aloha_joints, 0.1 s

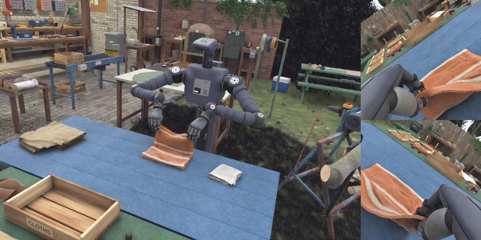R joints 55 48 -66 119 31 -64 63, 538 -115 916, 18 19 -97, 96 18 21, 0, tips 17 35 123, 21 47 125, 5 44 124, -12 46 122, -28 49 109. L joints 53 45 -62 119 30 -68 62, 545 107 926, 19 -18 -96, -96 15 -22, 1, tips 16 -42 123, 21 -59 125, 4 -58 124, -12 -54 122, -28 -55 109. Torso joints 670. Base. Camera 1903 585 1621, -86 -35 -38, -41 91 9
[0.924, 0.777, -1.082, 2.076, 0.525, -1.189, 1.084, 0.02, 0.016, -0.042, 0.123, 0.021, -0.059, 0.125, 0.004, -0.058, 0.124, -0.012, -0.054, 0.122, -0.028, -0.055, 0.109, 0.957, 0.834, -1.154, 2.085, 0.546, -1.113, 1.099, 0.00, 0.017, 0.035, 0.123, 0.021, 0.047, 0.125, 0.005, 0.044, 0.124, -0.012, 0.046, 0.122, -0.028, 0.049, 0.109, 0.670, 0.000, 0.000, 0.000]

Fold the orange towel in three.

[0.925, 0.776, -1.082, 2.073, 0.527, -1.189, 1.082, 0.00, 0.018, -0.056, 0.117, 0.020, -0.050, 0.122, 0.004, -0.054, 0.123, -0.012, -0.054, 0.122, -0.028, -0.055, 0.109, 0.958, 0.833, -1.154, 2.083, 0.548, -1.113, 1.097, 0.00, 0.020, 0.070, 0.104, 0.018, 0.025, 0.112, 0.005, 0.035, 0.118, -0.012, 0.046, 0.122, -0.028, 0.049, 0.109, 0.670, 0.040, 0.000, 0.000]
